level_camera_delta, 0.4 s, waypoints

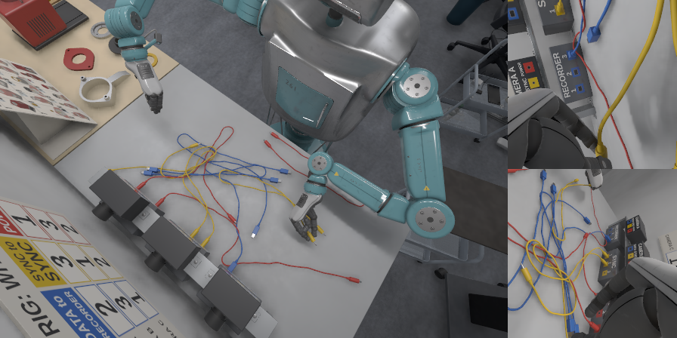R -286 630 454, -25 95 -17, 56 0 -83, 12, tips 15 28 124, 15 66 125, 6 44 74. L 200 747 82, 40 55 -73, 88 0 48, 1, tips 15 -35 124, 16 -57 126, 6 -45 62. Base. Camera 809, 4 93 37, 100 -4 0

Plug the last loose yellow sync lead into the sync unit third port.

R500500500t500500500i500500500m500500500 L412486536500534500499t502483494i503518493m500500500 B500500500
